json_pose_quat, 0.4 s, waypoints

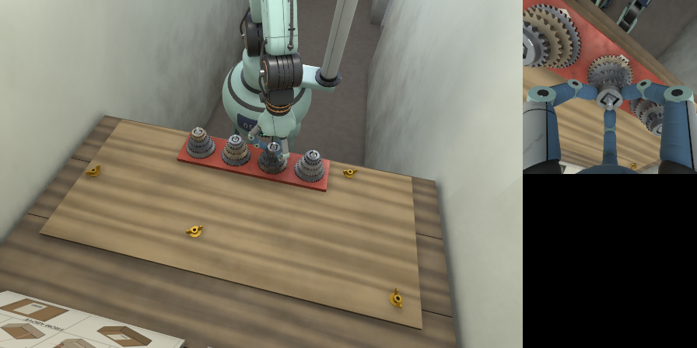R 251 101 89, 1 0 -100, -11 99 0, 35, tips 0 -27 132, 23 12 132, -20 12 132. Base. Camera 805 176 730, -58 -11 -81, -24 97 3
{"arm": {"position": [0.251, 0.101, 0.089], "rotation": [0.003, -0.054, 0.999, 0.002], "gripper": 0.035, "thumb": [0.000, -0.027, 0.132], "index": [0.023, 0.012, 0.132], "middle": [-0.020, 0.012, 0.132]}, "base": [0.000, 0.000, 0.000]}

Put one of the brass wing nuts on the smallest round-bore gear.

{"arm": {"position": [0.247, 0.130, 0.133], "rotation": [0.004, -0.040, 0.999, 0.002], "gripper": 0.046, "thumb": [0.000, -0.031, 0.132], "index": [0.027, 0.015, 0.132], "middle": [-0.027, 0.016, 0.132]}}
